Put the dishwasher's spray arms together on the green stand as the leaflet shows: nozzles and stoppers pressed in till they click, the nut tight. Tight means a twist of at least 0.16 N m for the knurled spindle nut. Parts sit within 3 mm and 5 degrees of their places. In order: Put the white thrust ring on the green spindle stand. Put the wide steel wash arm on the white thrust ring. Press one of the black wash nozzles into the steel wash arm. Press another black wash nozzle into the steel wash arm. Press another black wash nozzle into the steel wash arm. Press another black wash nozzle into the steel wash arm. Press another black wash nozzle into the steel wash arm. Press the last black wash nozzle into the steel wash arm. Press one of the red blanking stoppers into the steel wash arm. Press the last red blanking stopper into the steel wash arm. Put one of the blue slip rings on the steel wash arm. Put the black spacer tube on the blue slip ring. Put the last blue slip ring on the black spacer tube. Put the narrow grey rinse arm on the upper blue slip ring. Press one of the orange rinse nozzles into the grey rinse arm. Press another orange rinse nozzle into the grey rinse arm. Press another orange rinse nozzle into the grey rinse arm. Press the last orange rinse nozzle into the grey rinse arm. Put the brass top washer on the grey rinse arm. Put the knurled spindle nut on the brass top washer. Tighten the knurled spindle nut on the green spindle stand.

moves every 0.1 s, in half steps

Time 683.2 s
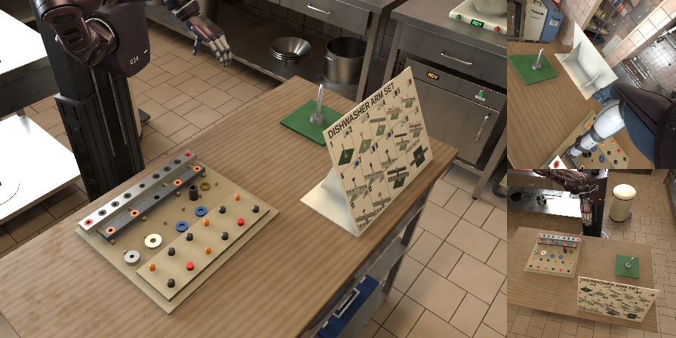C543 R473645518500600500592500460081t513490603i518589604m503590605r489590602l476588586e395597490

R500500503
Rm500499500
Ri498500500m500484499r500491501l500498501
Ri496500500m500463488r500464495l502480506
Ri496500500m501454468r502447472l505455497
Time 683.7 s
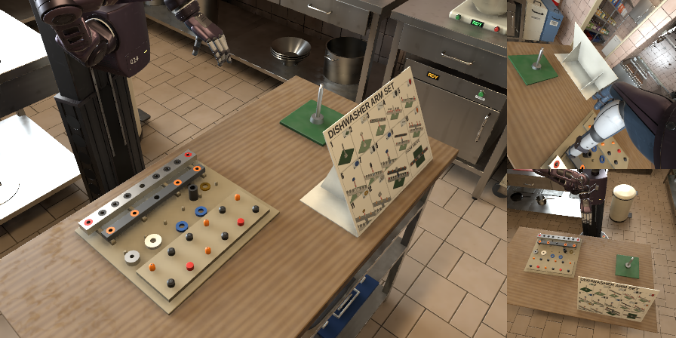C543 R474645518500600500592500460072t513490603i515589604m503560598r489564601l478574591e395597490

Ri497500500m502466464r502458456l506449473
Rm501485474r502482464l503469461
Rl502491469
Rm500499494l500500489
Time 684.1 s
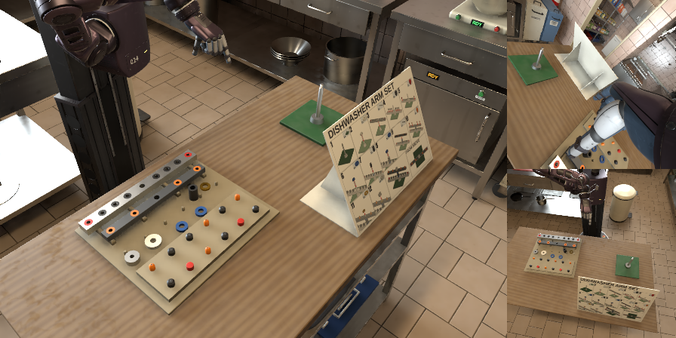C543 R474645518500600500592500460060t513489603i513589604m505536566r491533559l482532553e395597490

Rr500500496l501500496
Rr500500498 B505500506
Rr500500498 B516501521
Rr500500499 B529502539
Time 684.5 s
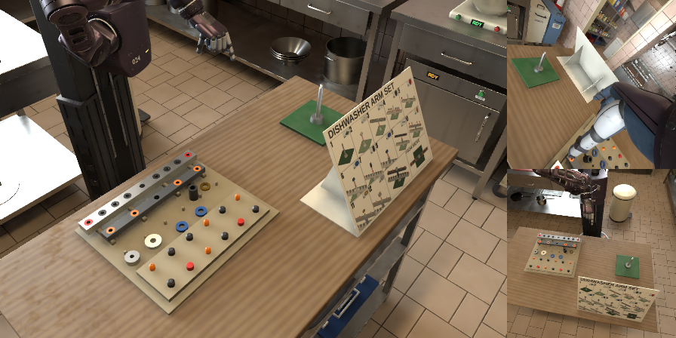C543 R478644521501600500593499463061t513489603i513589604m505536563r492533557l482532551e400597489

B540503552
B545503558
Rl500501500 B542503553
B533502542
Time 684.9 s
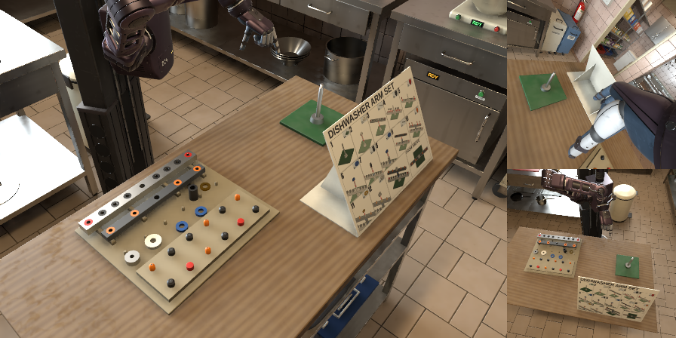C543 R509646531499600500598501479060t513489603i513589604m505536563r492533556l482533550e433597488

B518501524
hold
hold
hold
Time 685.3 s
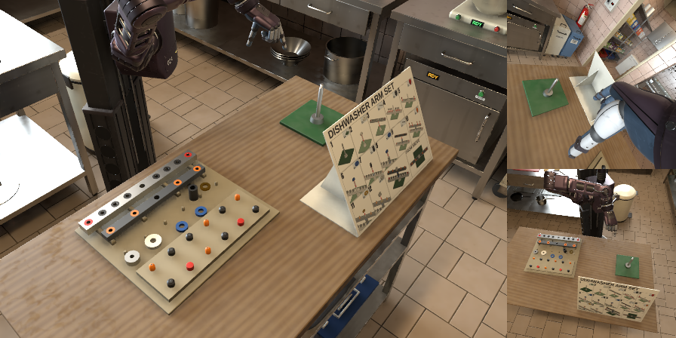C543 R510644533500600500598500481060t513489603i513589604m505536563r492533556l482533550e441597488

hold
hold
hold
hold
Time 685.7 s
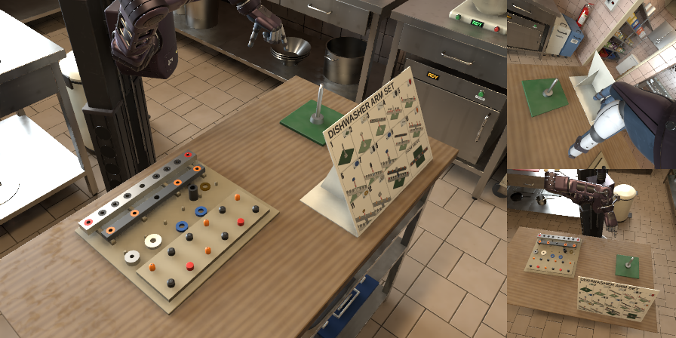C543 R511645533500600500598500481060t513489603i513589604m505536563r492533556l482533550e441597488

hold
R512498492506508505500
R524496482515516512500
R534496472523520516500
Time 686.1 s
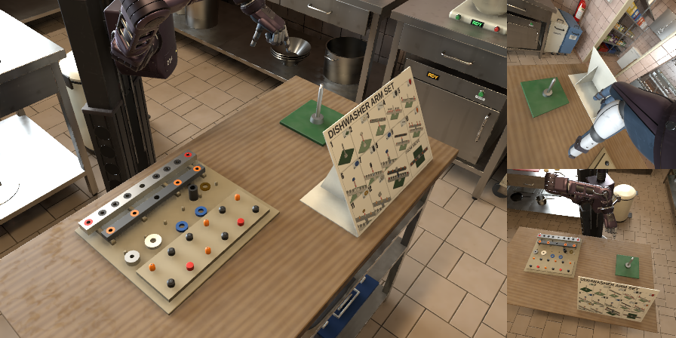C543 R514645531495600507597507475060t513489603i513589604m505536563r492533556l482533550e442598488

R536494468526524516500
R535494466526526516500
R535492469525526515500
R533494470525526512500
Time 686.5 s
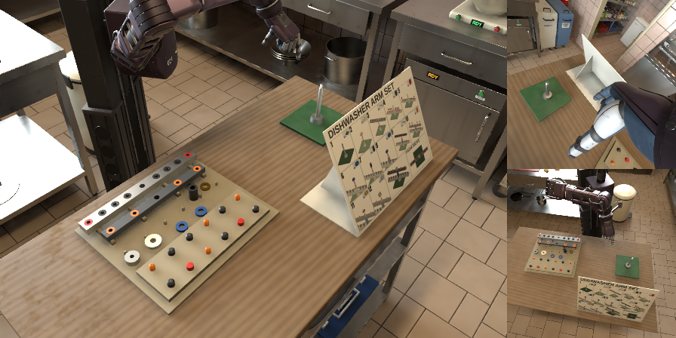C543 R521643524487595527589523461060t513489603i513589604m505536563r492533556l482533550e447602486

R533494470525526512500
R532494469527528511500
R533494470527528511500
R531496471526528509500e517512500
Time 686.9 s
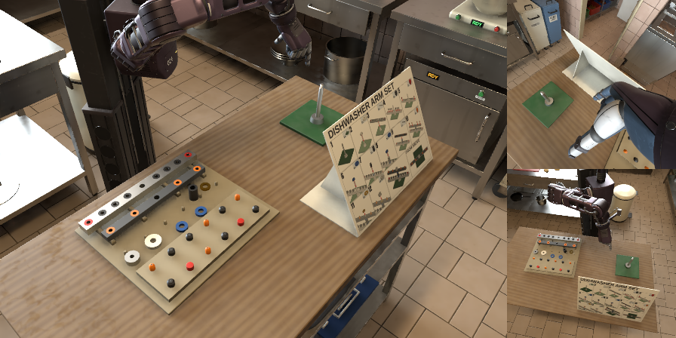C543 R528642518487587547578538451060t513489603i513589604m505536563r492533556l482533550e451605485

R531496471524528508500e516510502
R529494471524530508500
R529494471526530506500
R529494471525532505500
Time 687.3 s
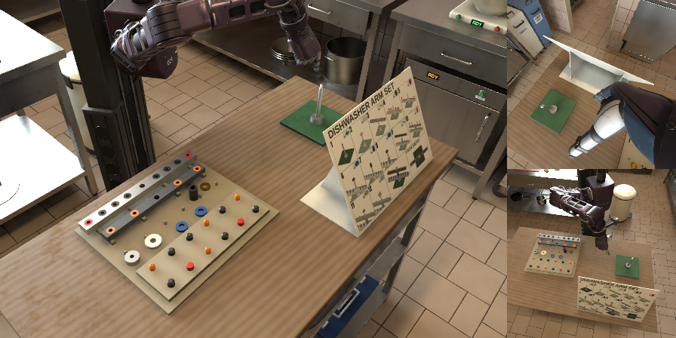C543 R534641513494577564565551444060t513489603i513589604m505536563r492533556l482533550e455608486

R529496471525532505500
R528496474525530505500
R528496474524530503500
R526496475524532503500
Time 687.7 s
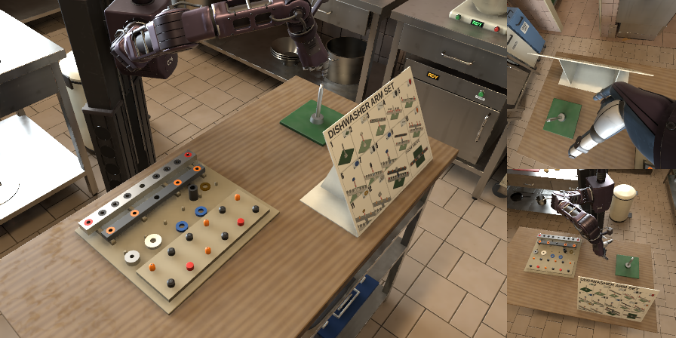C543 R540640507507565576551563442060t513489603i513589604m505536563r492533556l482533550e458611485

R525494473524532503500
R525494473523532501500
R525496476523532501500
R525496476523532501500
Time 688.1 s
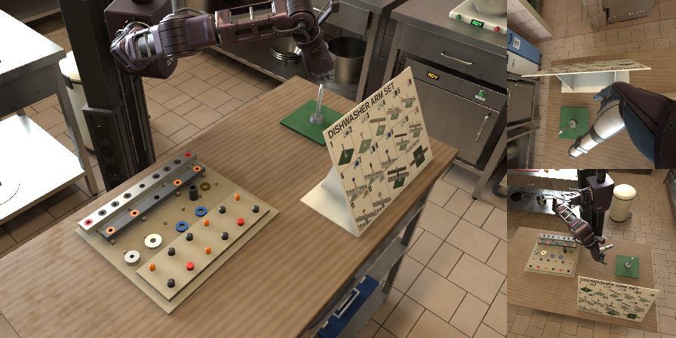C543 R546639502523552582537574443060t513489603i513589604m505536563r492533556l482533550e460614485

R523496477522532500500
R519496482517526500500e503504501
R512496489513520498500e500498500
R507496496507512500500
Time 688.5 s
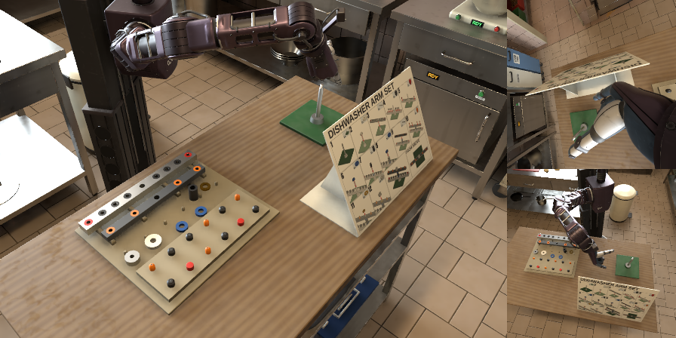C543 R551638498537542583528580447060t513489603i513589604m505536563r492533556l482533550e461616485

hold
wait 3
R498498504
R497496507
R496496508
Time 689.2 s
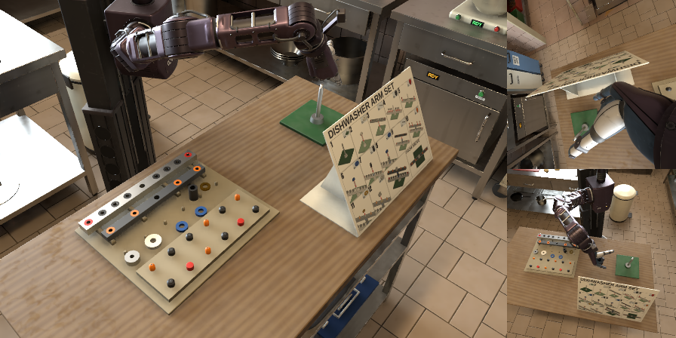C543 R551638498538542582527580447060t513489603i513589604m505536563r492533556l482533550e461615485

hold
hold
hold
R477516480493502497500t500510501i500490501e471512469
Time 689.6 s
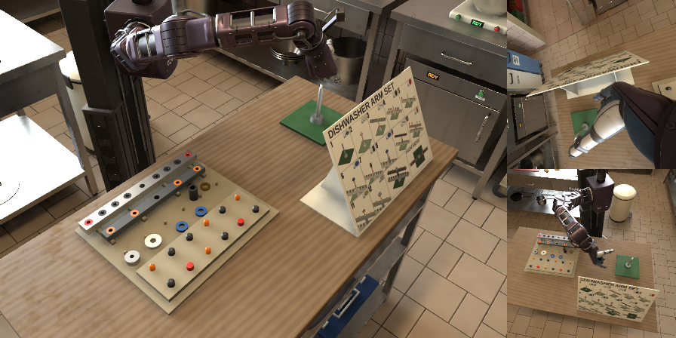C543 R550638498538542582527580447060t513489603i513589604m505536563r492533556l482533550e461615485

R454534457487504495500t500512501i500489501e440518444
R434546438481504493500t500514501i500487501
R426550434479504495500t500505501i500495501m500500499r500500499l500500499
R426554434479506497500t500504500i500496500e419538444
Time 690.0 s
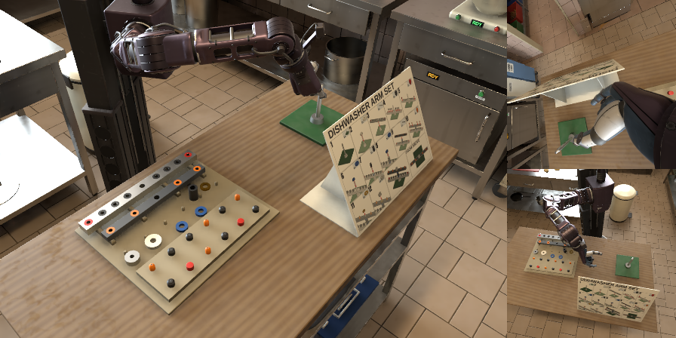C543 R539646487542549576528573437040t513503605i513575606m505536563r492533556l482533550e447619474

R426554434479506497500t500504500i500496500e419548449
R425556432478506496500t500510500i500491500m500500498r500501498l500500499e420558453
R425554432478506496500t500500499i500501500m501500500r500501500l500500501e423560461
R423554433477506499500i500503500m500500501r500500501
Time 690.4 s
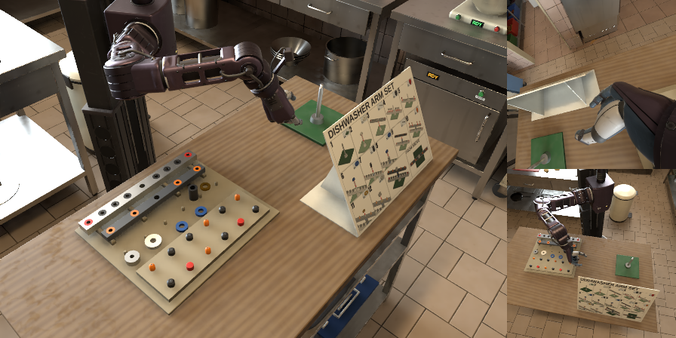C543 R525658473547559566527562426030t513510605i513569606m505536561r492534554l482533549e430630464

R423554436478506500500t500496500
R422554442478506500500
R419556444478506500500
R417554445478508500500
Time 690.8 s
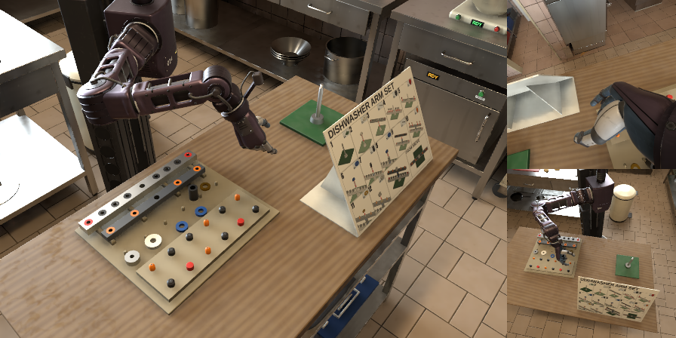C543 R509669460550568554524550417036t513506605i513573606m505536562r492534556l482533550e415643460

R414556447477508501500
R413554453477508501500e420574511
R410554457478506500500e419558519
R408554456479508502500e411542526
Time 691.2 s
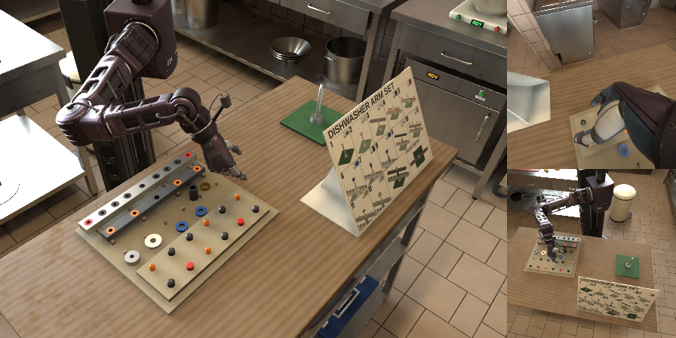C543 R491681449552575540519536409036t513506605i513573606m505536562r492534556l482533550e399659463

R405552460479508502500e409530533
R405552463478508503500e415534538
R404550466479508505500
R403552467479508505500
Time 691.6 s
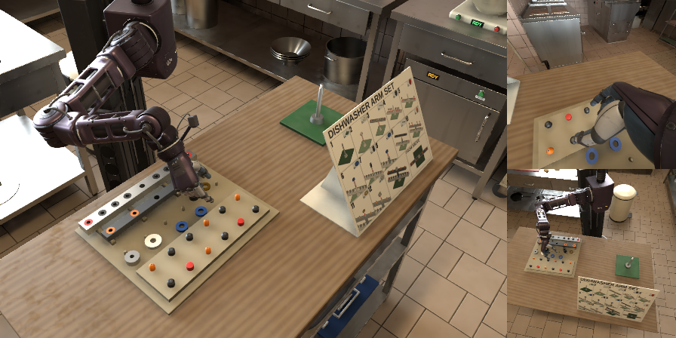C543 R472691440553581526513522403036t513506605i513573606m505536562r492534556l482533550e381666470

R404552469481508503500
R404554469481508503500e431532559
R407552469479510505500e441534559
R408552468479510505500
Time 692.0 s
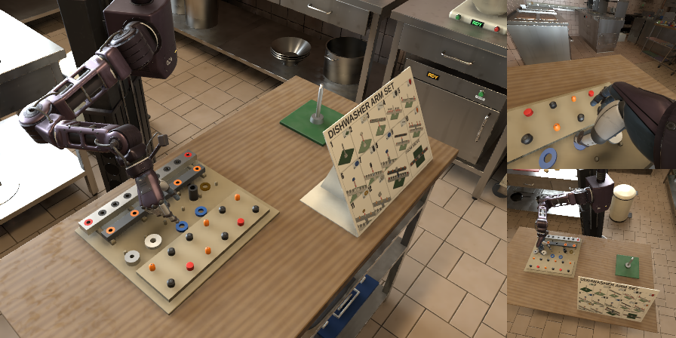C543 R452702433552585511507509401036t513506605i513573606m505536562r492534556l482533550e367672482

R413552472482508505500
R435550479486506505500
R461548488492504503500
R484530494496502501500e492504510
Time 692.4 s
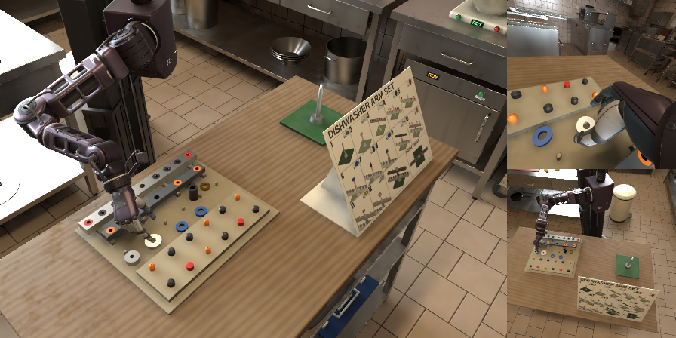C543 R438712428550587501503499400036t513506605i513573606m505536562r492534556l482533550e360676491

hold
hold
hold
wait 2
R503500501
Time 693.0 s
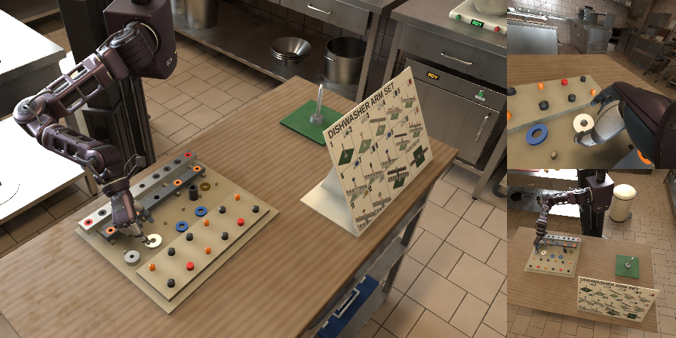C543 R437714428550587500503498400036t513506605i513573606m505536562r492534556l482533550e359675491

R504500499
R507500500
hold
hold
